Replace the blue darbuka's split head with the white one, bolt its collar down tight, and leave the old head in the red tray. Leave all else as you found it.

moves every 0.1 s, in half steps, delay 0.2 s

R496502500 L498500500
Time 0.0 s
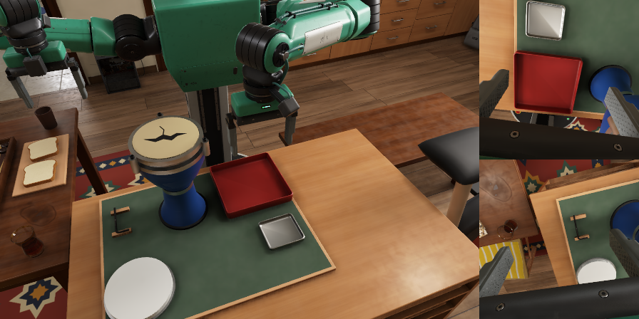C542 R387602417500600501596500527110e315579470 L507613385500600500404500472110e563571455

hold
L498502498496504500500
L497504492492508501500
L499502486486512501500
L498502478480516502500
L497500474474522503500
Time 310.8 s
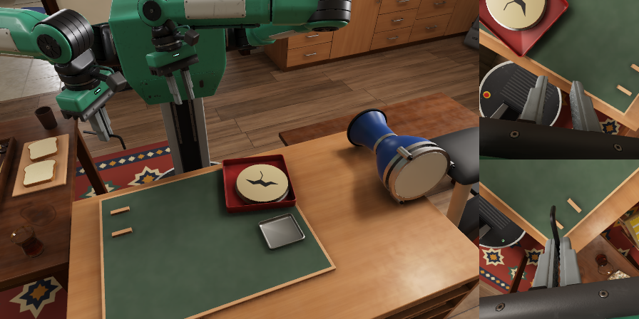C542 R423607387500600501470501405004e331554415 L460612430516596478424498435026e540559439

L609496498503462503500e619502600
L608496499503462503500e610522597
L606496498503460503500
L608498496503460503500
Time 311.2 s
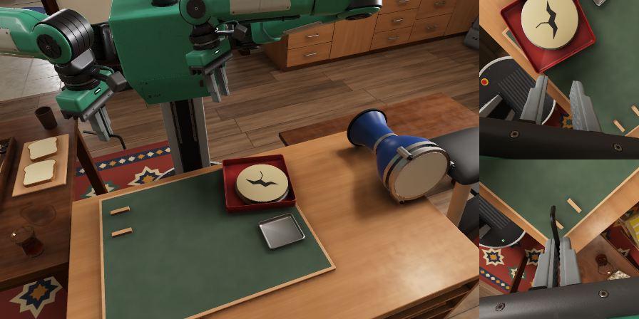C542 R423607388500600501470501405004e331554415 L487610430518597487448498414026e560558454

L608498496503462503500
L609498498503462503500e580546600
L608496496501462504500e571544601
L606496498500462503500e562546598
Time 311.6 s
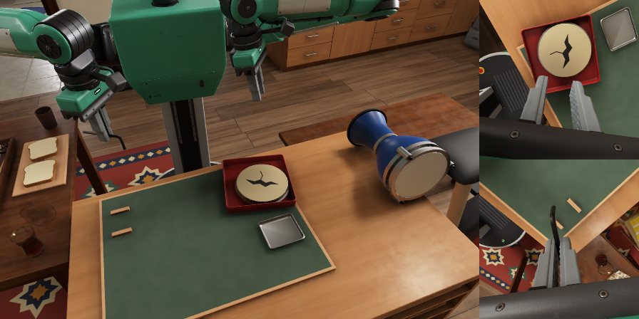C542 R423607387500600501470501405004e330554416 L510609429518598495475499403026e577564470

L606496498500462503500e554548592
L606496495500460503500e547548587
L606496495498460504503e537544582
L606498495498462504500e531542575
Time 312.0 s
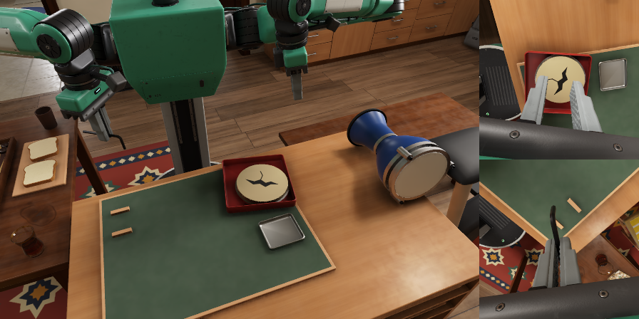C542 R423607387500600501470501405004e330554416 L534608428515599500503499400026e588571486

L604496495498462504511e525538566
L598500492500462503500e520534555
L594502487499460501517e515530543
L590504483497460503500e511524536
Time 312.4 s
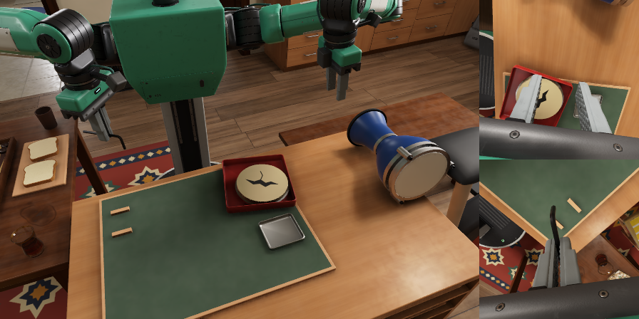C542 R423607388500600501470501405004e330554416 L557608427510599503531500405040e593578499

L587504483497462503517
L586504484497462503500
L586504484497462503517
L586504481494462503500
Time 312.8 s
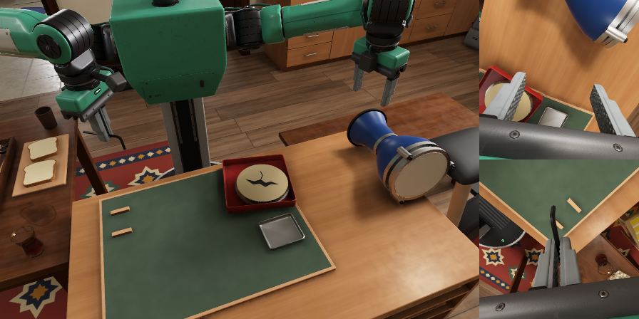C542 R423607387500600501470501405004e330555416 L577609423506600504557500418074e595581504

L584504480496462501514
L579504482496462501500
L572504483496462501505
L551502488494462503500
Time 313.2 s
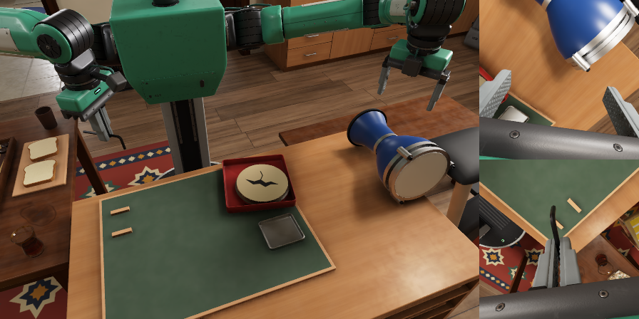C542 R423607388500600501470501405004e330555416 L596610419502600503578500438105e596583505

L530500491496458501500
L511500498496446498500e501500504
L499500499499434499500e500496506
L496498501499426499500
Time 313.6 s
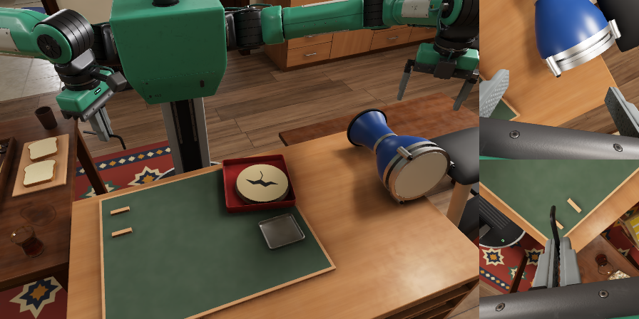C542 R423607388500600501470501404004e330555416 L606610417500600501593501464110e596584504

L497498500499426499500
L497500500500436500500
L496500501500452500500
L494500503500474500500
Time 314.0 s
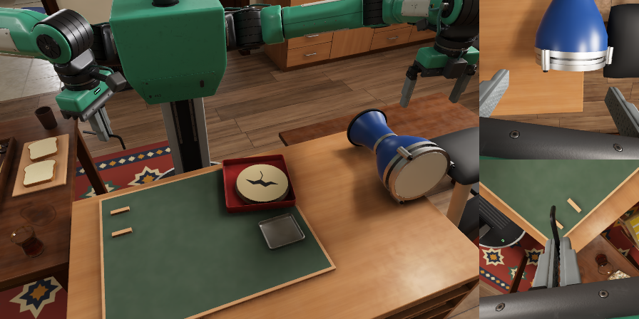C542 R423607387500600501470501405004e330555416 L606610417500600500599500516110e595582504

L496500501500490500500
L496500501
hold
hold
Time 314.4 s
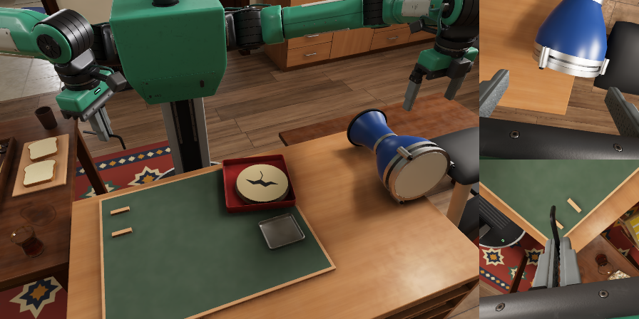C542 R423607388500600501470501405004e330555416 L606610417500600500594500533110e595583504

hold
hold
L496498501
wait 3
L497508508
L496516517
L497532530
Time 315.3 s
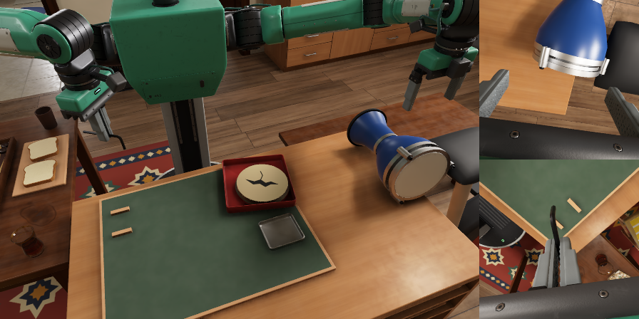C542 R423607387500600501470501405004e330555416 L606610417500600500594500533110e595583504

L498544542
L499556552
L500560557
L499562558
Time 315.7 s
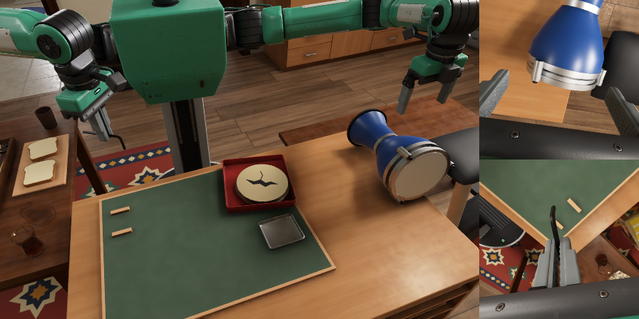C542 R423607387500600501470501404004e330555416 L606618424500600500594500533110e597587510

L497564557
L498564551499502499500
L498562545497504500500
L497560538496504498500
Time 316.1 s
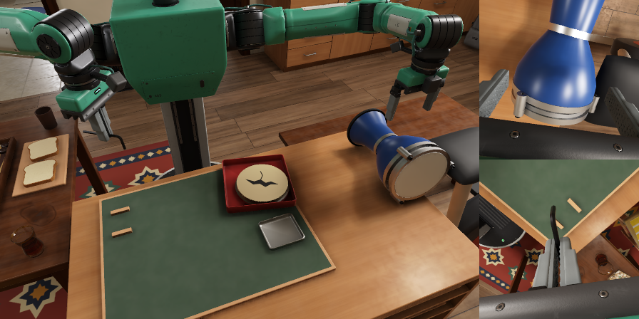C542 R423607388500600501470501405004e330555416 L607631435500600500595500533110e598594524

L494558532494504500500
L492558527493506498500
L493558522493506498500
L495552521493506498500
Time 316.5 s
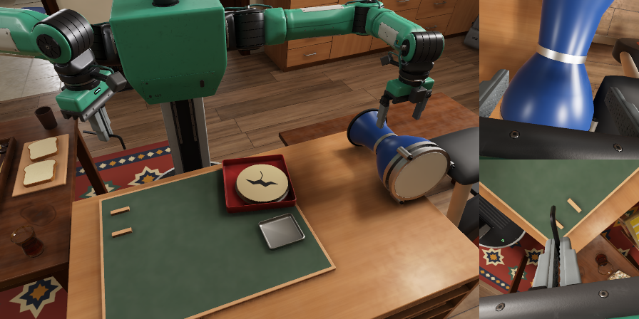C542 R423607388500600501470501405004e330555416 L607642442501600497595500530110e597600535

L493546520494506497500
L494534514496504498500
L495522510497502500500
hold
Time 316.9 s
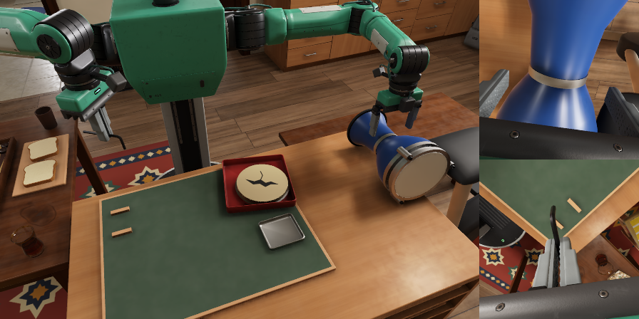C542 R423607388500600501470501405004e330555416 L606654447503600492597500526110e596603543

L496502501
hold
hold
L497506500
L497514497
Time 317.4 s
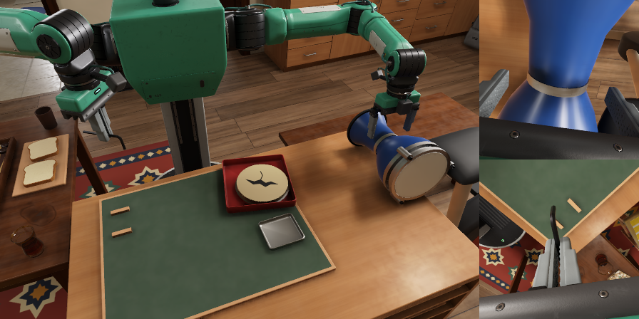C542 R423607387500600501470501405004e330555416 L606657448503600491597500525110e595604545

L499528496
L499540493500500500494
L499548493
L497552497500500500496
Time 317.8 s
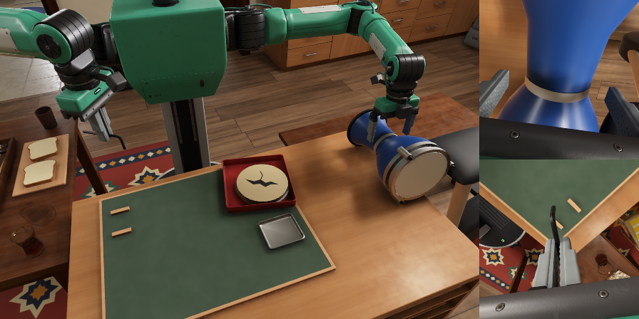C542 R423607388500600501470501405004e330555416 L606661447503600491597500525107e595603544

L499550499
L499546499500500500496
L497538497
L496528498
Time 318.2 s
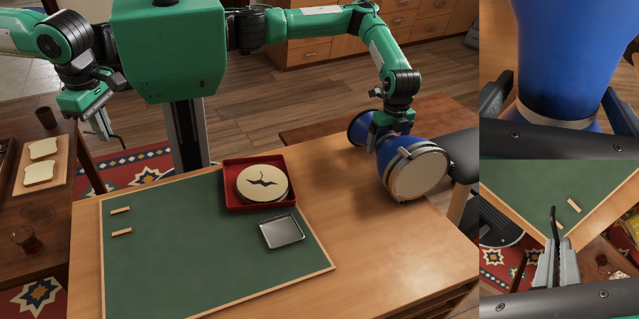C542 R423607388500600501470501404004e330555416 L606672446502600491597500525096e596603542

L496518498
L497510500
L497510503501500501460
L497510503501500501460
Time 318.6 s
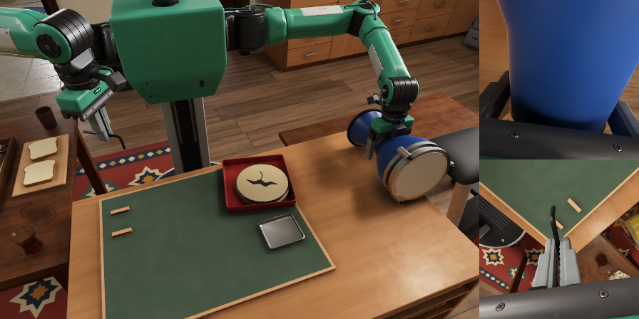C542 R423607388500600501470501404004e330555416 L606676445503600491597500525096e596603541

L497510503503500500490
L497510503503500500490
L497510503503500500490
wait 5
L496508501
L494506500500500500500
L493504498497500500500
L490498495496500498500
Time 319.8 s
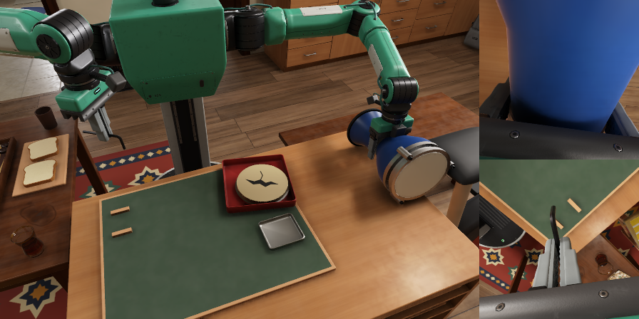C542 R423607388500600501470501405004e330555415 L606676445502599490597500525083e596603541

L489494494493500498500
L485490492490502498500
L485484492490502495500
L483480491490502495500
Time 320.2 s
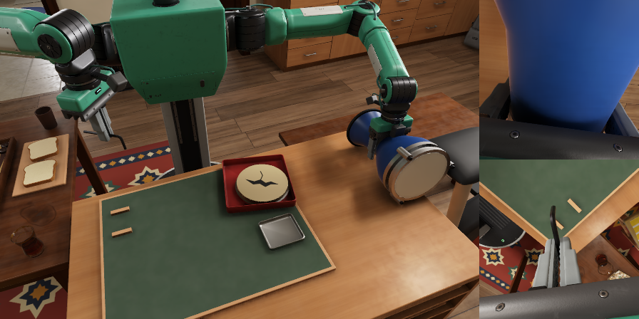C542 R423607388500600501470501404004e330555415 L606676445503599488597500525083e596603542

L479478489490504498500
L474474489490506498500
L468474486489506497500
L463478483489506497500
